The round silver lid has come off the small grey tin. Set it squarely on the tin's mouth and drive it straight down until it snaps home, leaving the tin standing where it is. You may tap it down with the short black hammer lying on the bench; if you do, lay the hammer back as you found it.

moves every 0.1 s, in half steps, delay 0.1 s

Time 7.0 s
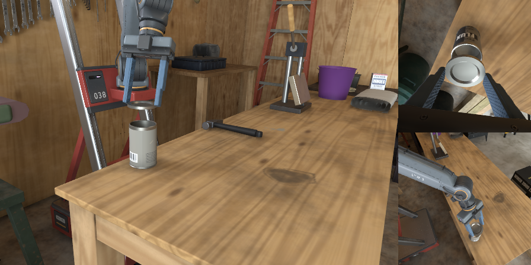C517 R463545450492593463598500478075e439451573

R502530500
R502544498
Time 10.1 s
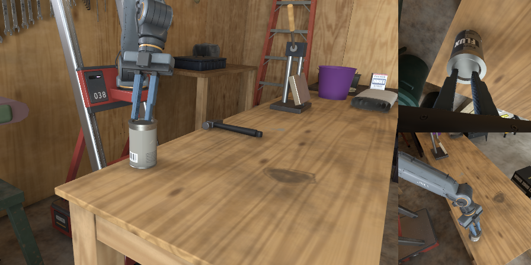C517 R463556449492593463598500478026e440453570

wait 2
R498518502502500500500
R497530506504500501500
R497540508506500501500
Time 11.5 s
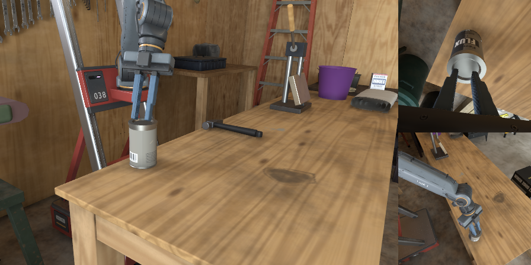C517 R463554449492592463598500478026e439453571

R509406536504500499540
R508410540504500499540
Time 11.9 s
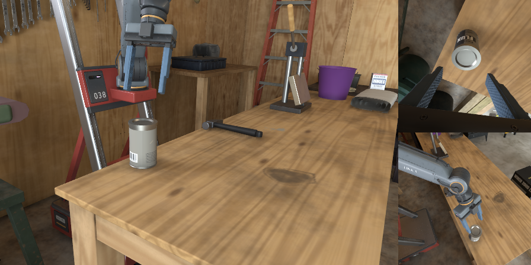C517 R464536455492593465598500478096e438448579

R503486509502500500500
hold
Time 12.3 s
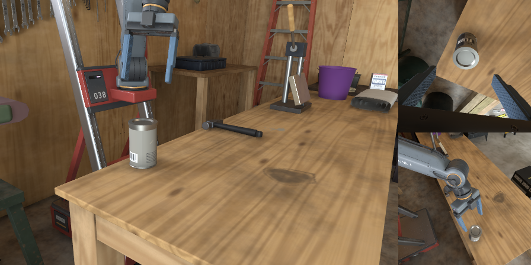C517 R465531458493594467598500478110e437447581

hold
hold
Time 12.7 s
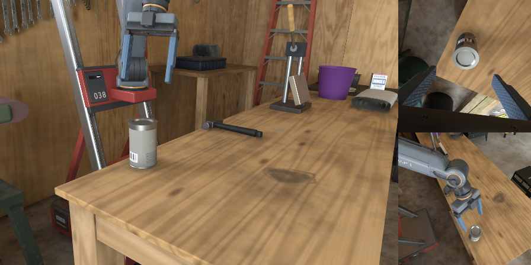C517 R465531458493594467598500478110e437447581

hold
hold
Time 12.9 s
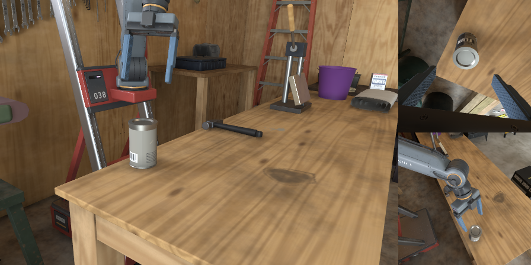C517 R465531458493594467598500478110e437447581

hold
hold
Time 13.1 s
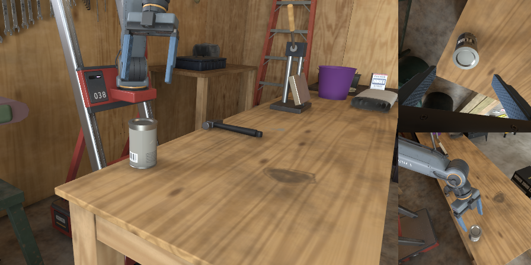C517 R465531458493594467598500478110e437447581

done
